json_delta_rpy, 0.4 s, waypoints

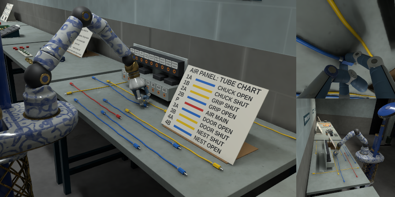R 571 -58 13, 13 -36 -92, 32 -87 38, 18, tips 0 28 103, 11 1 143, -11 2 144. Base. Camera -276 -1269 609, 55 76 -36, 81 -58 2

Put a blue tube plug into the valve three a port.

{"arm": {"position": {"x": 0.0, "y": 0.2, "z": 3.4}, "grip": 0.02, "thumb": {"thumb_x": 0.0, "thumb_y": 0.0, "thumb_z": -2.0}, "index": {"index_x": -18.0, "index_y": -1.7, "index_z": -8.8}, "middle": {"middle_x": 17.9, "middle_y": -2.9, "middle_z": -10.0}}, "base": {"forward": 0.2, "left": 0.5, "turn_left": 0.0}}
